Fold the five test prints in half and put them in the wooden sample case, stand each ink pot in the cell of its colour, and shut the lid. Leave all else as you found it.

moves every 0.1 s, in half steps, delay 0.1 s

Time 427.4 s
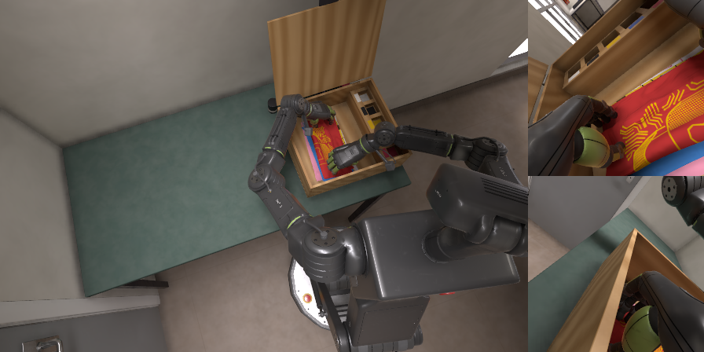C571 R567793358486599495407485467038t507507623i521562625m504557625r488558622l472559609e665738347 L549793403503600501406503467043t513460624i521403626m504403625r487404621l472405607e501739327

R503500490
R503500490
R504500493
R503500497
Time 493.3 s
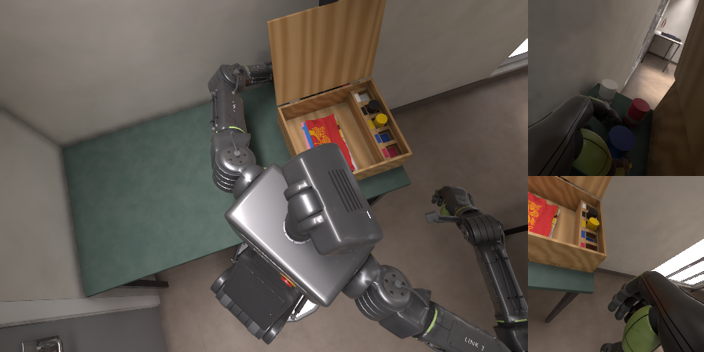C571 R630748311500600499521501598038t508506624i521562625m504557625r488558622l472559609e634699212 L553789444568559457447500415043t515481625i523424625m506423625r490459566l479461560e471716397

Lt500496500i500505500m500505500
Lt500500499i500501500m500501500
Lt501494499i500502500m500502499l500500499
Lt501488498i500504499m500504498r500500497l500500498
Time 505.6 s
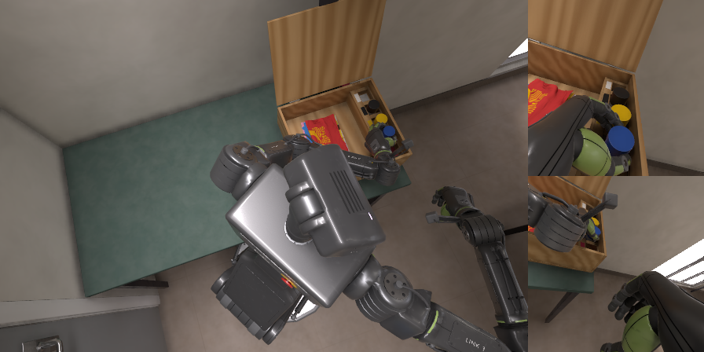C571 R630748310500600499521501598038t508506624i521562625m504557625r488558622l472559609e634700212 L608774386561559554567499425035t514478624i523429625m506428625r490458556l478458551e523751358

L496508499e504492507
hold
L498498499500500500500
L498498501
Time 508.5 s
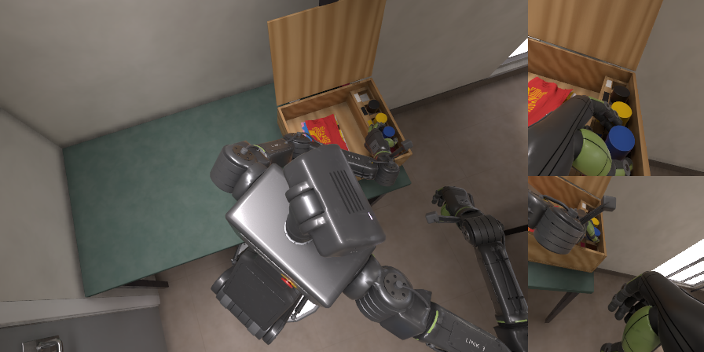C571 R630748310500600499521501598038t508506624i521562625m504557625r488558622l472559609e634700212 L608774386561558554567499425047t515484624i524423625m506423625r490459564l478461558e523750359

L498462501498502501500l501500501e504498501
L496452499r500501501
L495444496
L493448496500504500500
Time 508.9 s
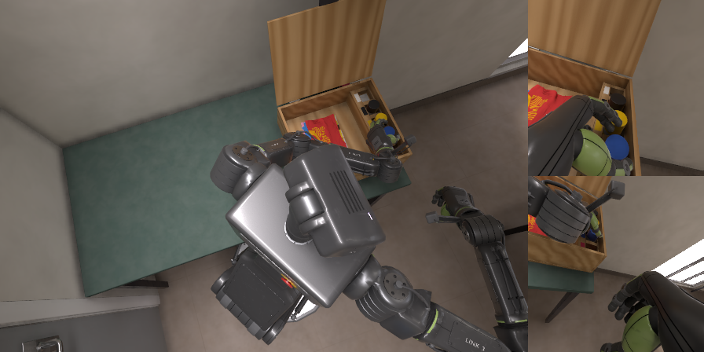C571 R630748310500600499521501598038t508506624i521562625m504557625r488558622l472559609e634700212 L608765385561560552566499425047t515484624i524423625m506423625r490460565l479461559e524749361

L488454498501510498500
L480462502501516498500
L475468505500524500500
L469472507502528501500
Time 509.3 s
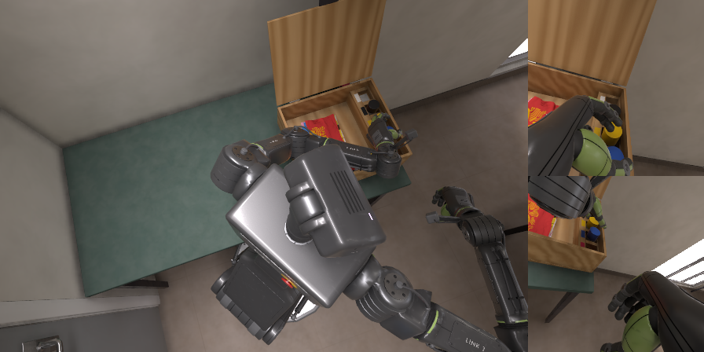C571 R630748310500600499521501598038t508506624i521562625m504557625r488558622l472559609e634700212 L606757385565559548560499420047t515484624i524423625m506423625r490460566l479461559e521748365

L462476509502528501500
L459478511500526500500t500499500
L459480511501526498500
L462480509501528498500
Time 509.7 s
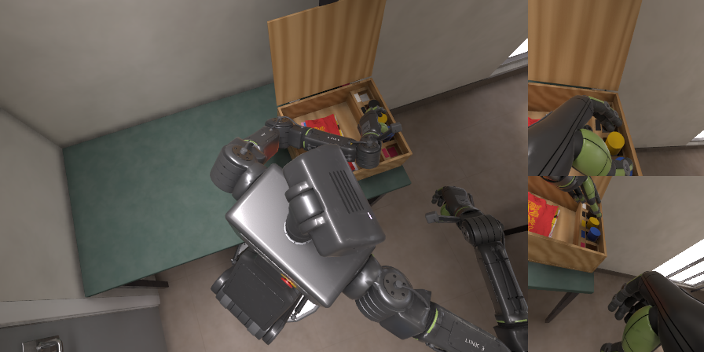C571 R630748310500600499521501598038t508506624i521562625m504557625r488558622l472559609e634700212 L599752387573560534543499410047t515484624i524423625m506423625r490460566l479461559e508748373

L462480509500528500500
L464480508500528500500
L469480507500528500500
L470480508500528500500
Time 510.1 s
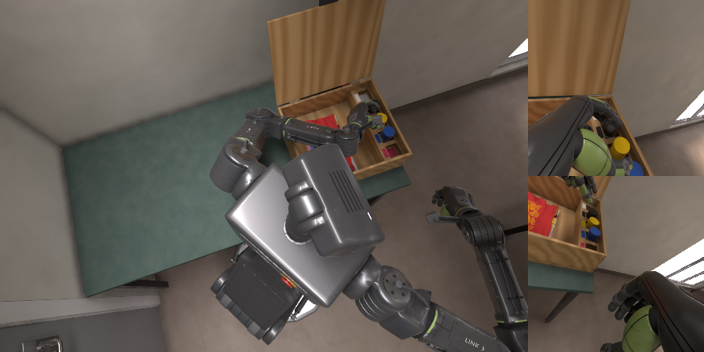C571 R630748310500600499521501598038t508506624i521562625m504557625r488558622l472559609e634700212 L591748388578559518523500403046t515484625i524423625m506423625r490460566l479461559e493746381

L471480506500528500500
L473480506501528498500e438466525
L473480506501528498500e439462523
L475482505500528500500e440462519
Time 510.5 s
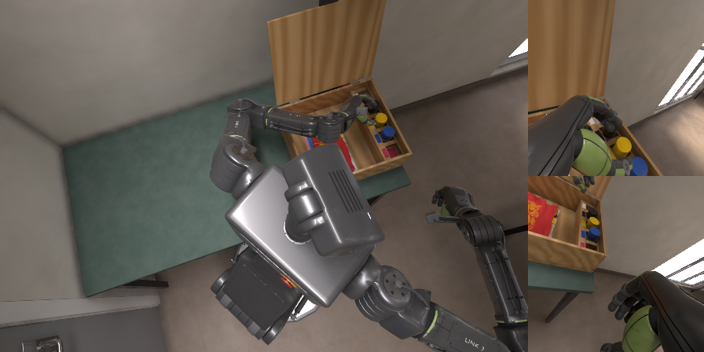C571 R630748310500600499521501598038t508506624i521562625m504557625r488558622l472559609e634700212 L585743389581559499499500400046t515483625i524423625m506423625r490460566l479461559e476738387

L475482505500528500500
L475482505500526500500
L478482504498526499500
L480484502498526499500
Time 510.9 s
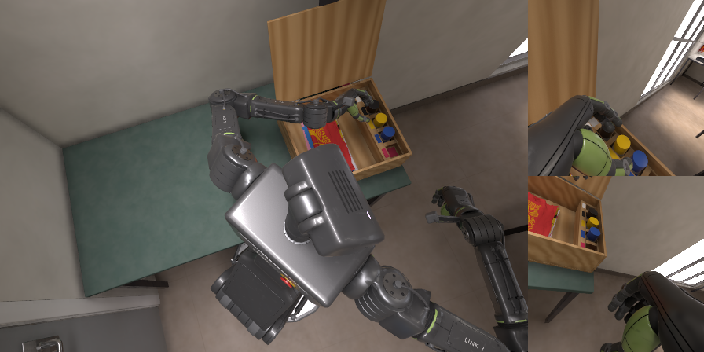C571 R630748310500600499521501598038t508506624i521562625m504557625r488558622l472559609e634700212 L581740389579560485481500402046t515483625i524423625m506423625r490460566l479461559e466732390

L482486503500524500500
L487490502501518498500
L491492502501512498500
L494494500500506500500
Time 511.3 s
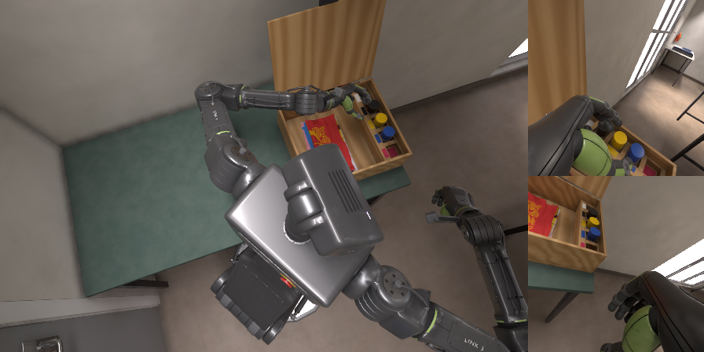C571 R630748310500600499521501598038t508506624i521562625m504557625r488558622l472559609e634700212 L577737389575559470463500407046t515483625i524423625m506423625r490460566l479461559e457724391

hold
hold
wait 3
L499500498
hold
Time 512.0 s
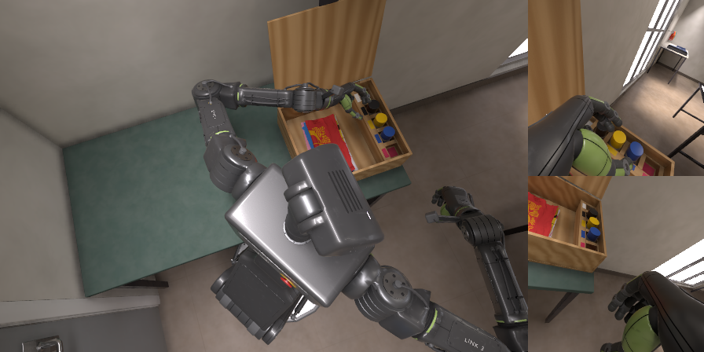C571 R630748310500600499521501598038t508506624i521562625m504557625r488558622l472559609e634700212 L577737389574559469462500408046t515483625i524423625m506423625r490460566l479461559e457724391

hold
hold
B500498502
B501493507
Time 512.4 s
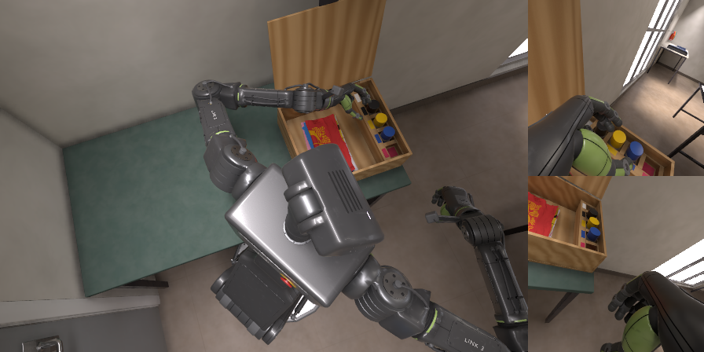C571 R630748311500600499521501598038t508506624i521562625m504557625r488558622l472559609e634700212 L577737389574559469462500408046t515483625i524423625m506423625r490460566l479461559e457724391

B501486514
B502479520
B503473526
B504468532
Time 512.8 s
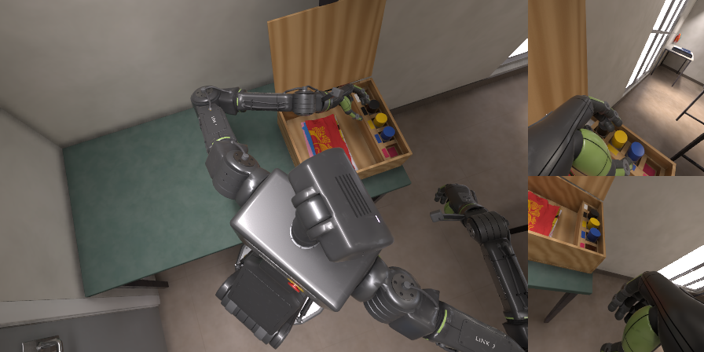C571 R634747312500600499515501599038t508506624i521562625m504557625r488558622l472559609e644700214 L577737388576559473467500406046t515483625i524423625m506423625r490460566l479461559e458724382

B504462538
B505457543
B506453548
B507449552
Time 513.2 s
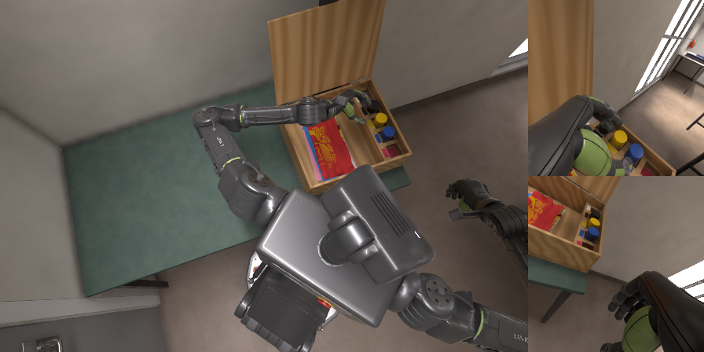C571 R644747317500600499503501600038t508506624i521562625m504557625r488558622l472559609e667700221 L578737385579559484480500402046t515483625i524423625m506423625r490460566l479461559e460724364

B507445555
B508441559
B509439561
B509437563
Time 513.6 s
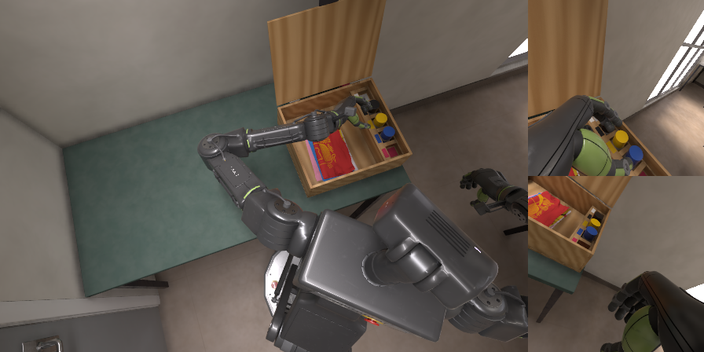C571 R657747326501600499485501599038t508506624i521562625m504557625r488558622l472559609e697700236 L580737381581559498497500400046t515483625i524423625m506423625r490460566l479461559e468724339

B509437564
B509436565
B509436565
B509437563
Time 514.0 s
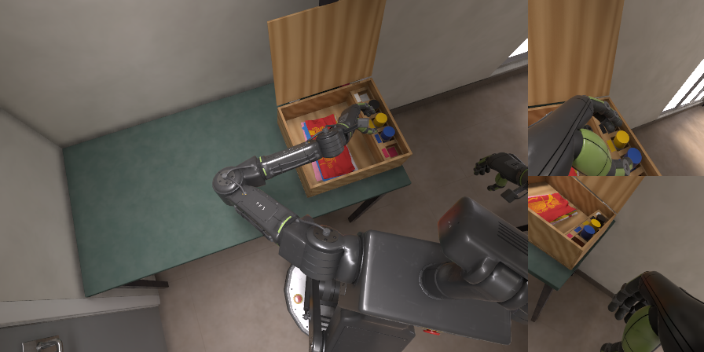C571 R669748337500600500468501595038t508506624i521562625m504557625r488558622l472559609e719700251 L583737377580559512515500401046t515483625i524423625m506423625r490460566l479461559e477724320

B509438562
B508440560
B508443557
B507447554
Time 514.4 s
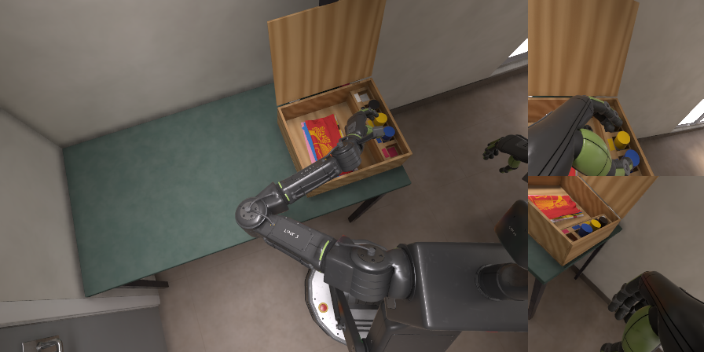C571 R680748352500600500449501586038t508506624i521562625m504557625r488558622l472559609e749700282 L587737374576559528535500406046t515483625i524423625m506423625r490460566l479461559e498724293

B506451550
B505455545
B505460540
B504465535
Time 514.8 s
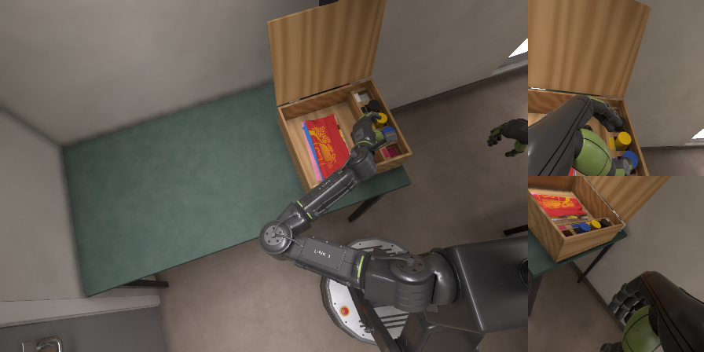C571 R685748363500600500437501578038t508506624i521562625m504557625r488558622l472559609e763700305 L590737372571559538548500412046t515483625i524423625m506423625r490460566l479461559e513724279

B503471529
B503477523
B502483517
B501490511
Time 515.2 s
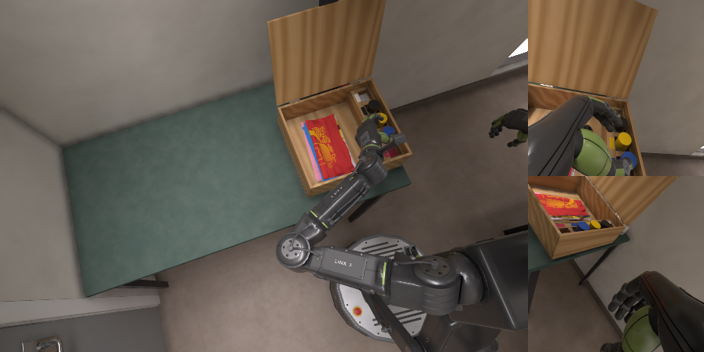C571 R687748370500600500432501573038t508506624i521562625m504557625r488558622l472559609e770700317 L592737371568559544554500416046t515483625i524423625m506423625r490460566l479461559e522724273

B500496505
B501496504
B502491510
B505483519
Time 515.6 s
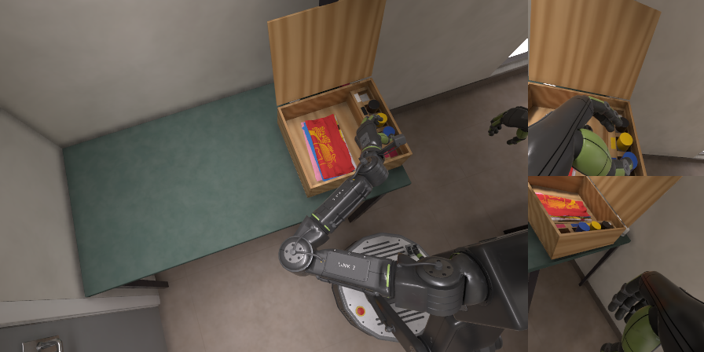C571 R686747371501600500431501572038t508506624i521562625m504557625r488558622l472559609e770700319 L591737371567559545556500417046t515483625i524423625m506423625r490460566l479461559e523724272

B507476526
B509470533
B511464541
B513458547
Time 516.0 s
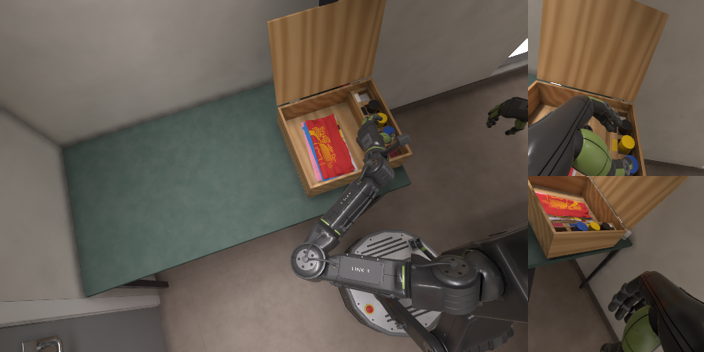C571 R686748380501600500425501566038t508506624i521562625m504557625r488558622l472559609e774700333 L592737372563559550563500422046t515483625i524423625m506423625r490460566l479461559e531724269

B514453552
B516450557
B518446562
B519443566
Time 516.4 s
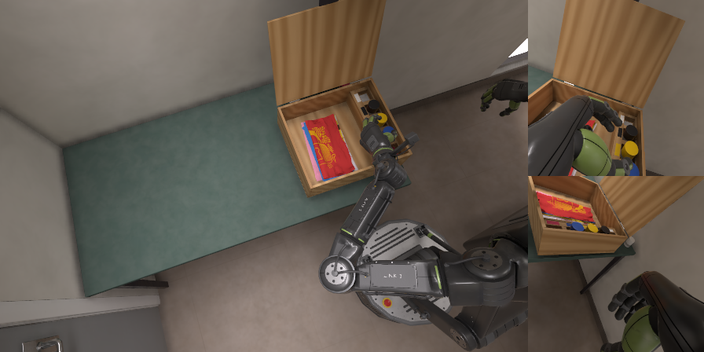C571 R683747399501600500414501550038t508506624i521562625m504557625r488558622l472559609e778700373 L592737373552559561576500435046t515483625i524423625m506423625r490460566l479461559e554724260

B520441568
B521438570
B521437571
B521438571
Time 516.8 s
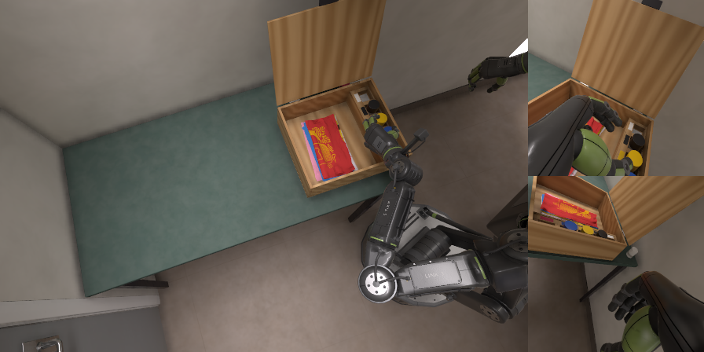C571 R677747417501600500406501533038t508506624i521562625m504557625r488558622l472559609e776700403 L592737375540559570587500450046t515483625i524423625m506423625r490460566l479461559e572724256

B521439570
B520439569
B519442567
B518445563
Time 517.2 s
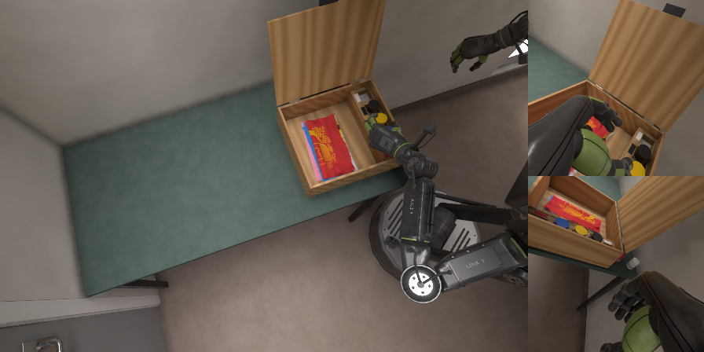C571 R666748436501600500401501513038t508506624i521562625m504557625r488558622l472559609e765700444 L592737377524559577595500470046t515483625i524423625m506423625r490460566l479461559e598724256

B517448559
B516451555
B514457549
B512462544
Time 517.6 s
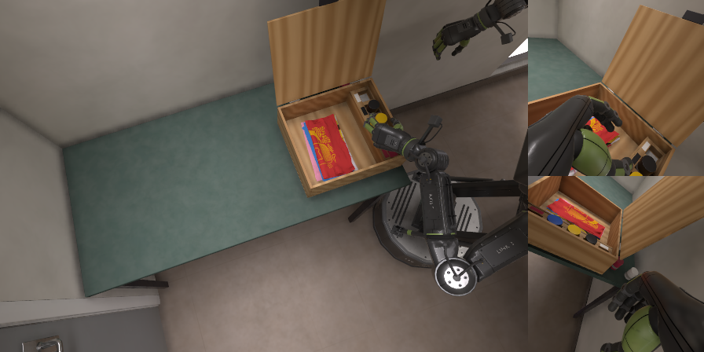C571 R653748450501600500400501495038t508506624i521562625m504557625r488558622l472559609e749700476 L591737378510559580599500487046t515483625i524423625m506423625r490460566l479461559e619724261

B509468537
B507473530
B506480522
B504487515
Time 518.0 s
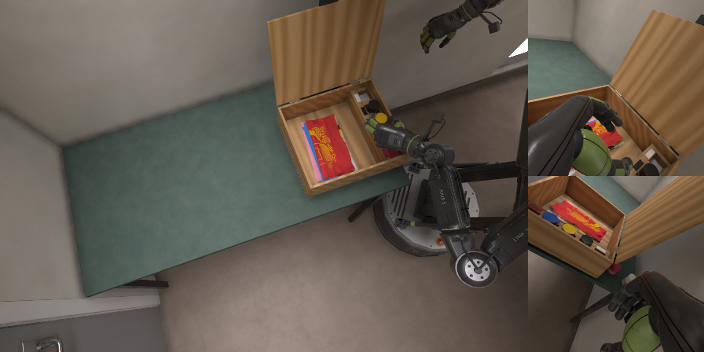C571 R644748457501600500401501484038t508506624i521562625m504557625r488558622l472559609e734700497 L591737379501559581600500499046t515483625i524423625m506423625r490460566l479461559e634724266

B502494507
hold
hold
hold
